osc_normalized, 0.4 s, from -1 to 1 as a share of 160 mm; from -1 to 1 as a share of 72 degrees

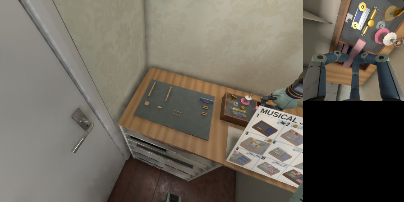R 574 -171 113, 7 1 -100, 99 -12 7, 10, tips 0 -20 133, 8 3 129, -3 8 132. Base. Camera 40 235 699, 54 20 -82, 36 -93 0

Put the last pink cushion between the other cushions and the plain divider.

[0.019, -0.218, -0.102, -0.007, -0.004, 0.077, 1.00, 0.000, 0.000, 0.000, 0.000, 0.000, 0.000, 0.000, 0.000, 0.000, 0.000, 0.000, 0.000]
